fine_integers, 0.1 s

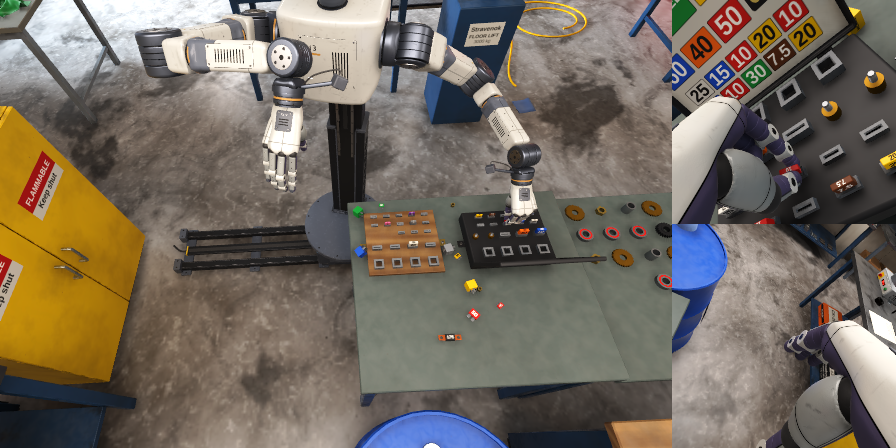R 520 16 1380, 0 0 -100, 100 0 0, 96, tips 15 -12 123, 21 106 124, 4 106 125, -13 107 122, -28 104 102. L 284 623 951, 5 1 -100, -96 -28 -6, 0, tips 16 -39 123, 20 -53 125, 7 -45 63, -10 -43 56, -22 -42 51. Base. Camera 1008 240 2019, -48 -14 -86, -22 98 -4
52048,1642,137968,-22214,-22192,-25,9600,1496,-1203,12307,2111,10564,12424,396,10632,12533,-1254,10667,12163,-2812,10436,10223,28437,62317,95070,-24822,18538,-549,0,1565,-3926,12345,2045,-5341,12542,671,-4503,6281,-1024,-4344,5551,-2192,-4159,5073,0,0,0

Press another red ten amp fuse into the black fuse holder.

52060,1875,137967,-22221,-22202,-4,9600,1492,-1200,12307,2112,10562,12425,393,10631,12533,-1256,10666,12164,-2813,10435,10224,28360,62239,94519,-24878,18585,-508,0,2009,-5771,11646,2022,-3339,11589,669,-4504,6272,-1039,-4375,5528,-2149,-4158,5074,-1,6,1
